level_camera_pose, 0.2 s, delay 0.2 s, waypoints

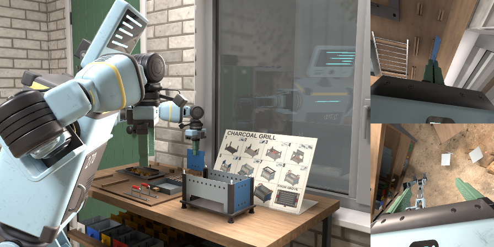R -91 177 882, 1 100 0, -3 0 -100, 110. L 53 361 1878, -1 100 -1, 69 1 73, 1. Base. Camera 482, 0 11 99, 100 0 0
R477544471501600500497500400110 L513590719499600499569501573001 B500500500

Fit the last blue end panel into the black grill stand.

R477544470500600500497500400110 L513581714500600501569500573000
